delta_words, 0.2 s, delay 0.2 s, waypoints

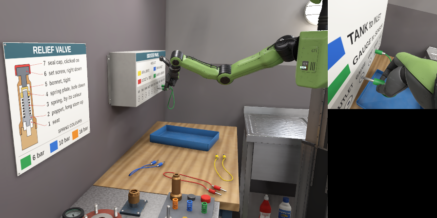R 15 254 1697, -37 93 4, 29 7 95, 2, tips 16 36 124, 15 61 125, 6 45 62, -10 43 56. Base. Camera 599, 0 22 98, 100 -1 0

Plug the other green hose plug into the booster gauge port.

R left 11 away 3 tipnear 2 tipleft 1 close 2t501513496i502487496m500500500r500500500 B500500500
